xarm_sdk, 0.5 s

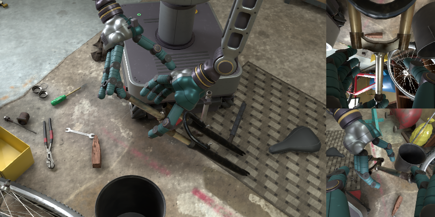R 484 -239 500, 69 39 -61, 51 -86 3, 202, tips 0 -119 232, 37 164 207, 0 114 236, -37 167 204. L 550 -217 375, -10 -62 -77, 99 -15 -1, 148, tips 0 91 232, 37 -86 234, 0 -85 235, -37 -86 235. Camera 1372 -421 1402, -62 18 -76, 20 98 7
right.set_servo_cartesian([484.2, -238.9, 500.5, 177.6, -52.5, 32.3])
right.set_gripper_position(850)
right.move_thumb(0.0, -119.0, 231.8)
right.move_index(36.8, 164.4, 206.5)
right.move_middle(0.0, 113.7, 236.0)
right.move_ring(-36.8, 166.7, 204.1)
left.set_servo_cartesian([550.0, -216.7, 375.0, -179.3, 39.2, 81.7])
left.set_gripper_position(624)
left.move_thumb(0.0, 91.1, 232.0)
left.move_index(36.8, -85.6, 234.5)
left.move_middle(0.0, -85.2, 234.5)
left.move_ring(-36.8, -86.0, 234.6)

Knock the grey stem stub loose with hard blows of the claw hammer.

right.set_servo_cartesian([483.7, -239.4, 501.0, 172.5, -49.8, 37.0])
right.move_thumb(0.0, -119.2, 231.7)
right.move_index(36.9, 164.4, 206.6)
right.move_middle(0.0, 139.7, 223.0)
right.move_ring(-36.9, 169.9, 199.9)
left.set_servo_cartesian([549.6, -220.0, 373.0, -179.2, 39.7, 81.5])
left.set_gripper_position(480)
left.move_thumb(0.0, 77.3, 232.0)
left.move_index(36.9, -62.6, 234.4)
left.move_middle(0.0, -62.2, 234.5)
left.move_ring(-36.9, -63.0, 234.6)
